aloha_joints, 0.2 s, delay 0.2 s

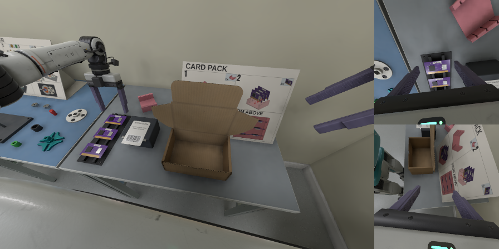R joints 70 66 -40 101 -69 99 -40, 438 -270 252, 9 52 -85, 98 -18 0, 100. L joints 91 48 -100 52 -81 99 8, 501 450 62, -27 -2 -96, 7 -100 0, 108. Torso joints 382. Base. Camera 144 15 485, 62 13 -78, 20 -98 0
[1.584, 0.834, -1.744, 0.913, -1.419, 1.723, 0.144, 0.84, 1.215, 1.151, -0.699, 1.766, -1.198, 1.725, -0.704, 0.78, 0.382, 0.000, 0.000, 0.000]

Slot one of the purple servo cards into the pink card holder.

[1.529, 0.854, -1.748, 0.968, -1.430, 1.658, 0.151, 0.84, 1.215, 1.152, -0.699, 1.766, -1.197, 1.724, -0.705, 0.78, 0.382, 0.000, 0.000, 0.000]
